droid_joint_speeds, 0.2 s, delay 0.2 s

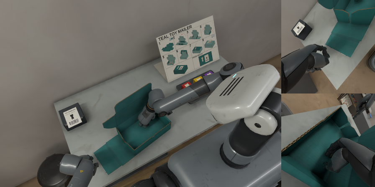R joints 59 37 -91 92 64 -41 -31, 514 -23 23, 26 -26 -93, -15 94 -31, 21, tips 16 27 123, 25 63 123, 6 66 125, -13 40 67. L joints -3 79 -36 117 52 -46 25, 402 369 59, -32 10 -94, -90 27 33, 0, tips 34 -82 88, 31 -125 113, 6 -40 65, -13 -37 59. Torso joints 748. Base. Camera -31 251 1074, 56 -25 -79, -48 -87 -7

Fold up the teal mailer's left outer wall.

[0.06, -0.20, 0.17, -0.40, 0.69, -0.38, -0.37, 0.58, 0.000, 0.000, 0.000, 0.000, 0.000, 0.000, 0.000, 0.000, 0.000, 0.000, 0.000, 0.000, 0.06, -0.27, -0.16, -0.29, -0.16, 0.08, -0.10, 1.00, 0.000, 0.000, 0.000, 0.000, 0.000, 0.000, 0.000, 0.000, 0.000, 0.000, 0.000, 0.000, 0.000, 0.000, 0.000, 0.00]
